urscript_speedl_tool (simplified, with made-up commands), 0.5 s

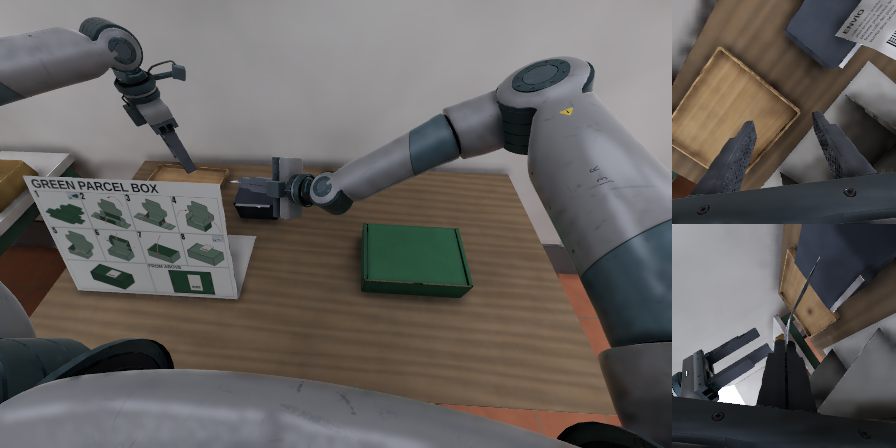R -224 453 449, -84 32 44, -4 76 -64, 0. L -398 442 522, 0 100 0, 66 0 -75, 69. Base. Head 9 54. Camera 642, 0 81 58, 100 0 0

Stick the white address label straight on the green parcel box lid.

right: speedl(in_tool([0.069, 0.036, -0.212, 0.00, 0.00, 0.00]), a=5)
right: rq_move(254)
left: speedl(in_tool([0.000, 0.001, -0.001, 0.00, 0.00, 0.00]), a=5)
left: rq_move(117)
set_base([0.000, 0.000, 0.000])
set_head([0.00, 0.00])
